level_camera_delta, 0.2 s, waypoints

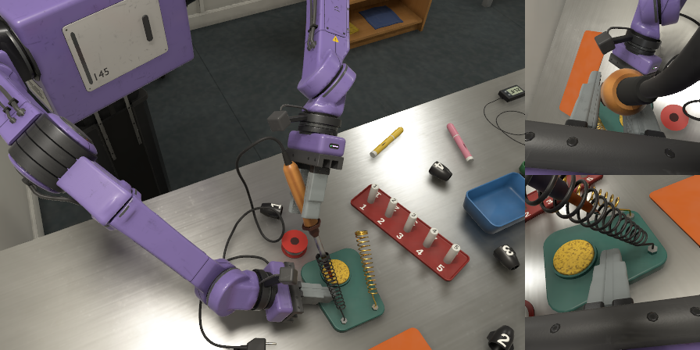R 114 790 343, 89 44 12, 14 -1 -99, 0. L 64 603 410, -17 67 -72, -49 58 65, 28. Base. Camera 822, -1 78 62, 100 1 0

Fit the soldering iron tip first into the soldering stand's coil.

R499507500500500502500 L514529483500500500472 B500500500
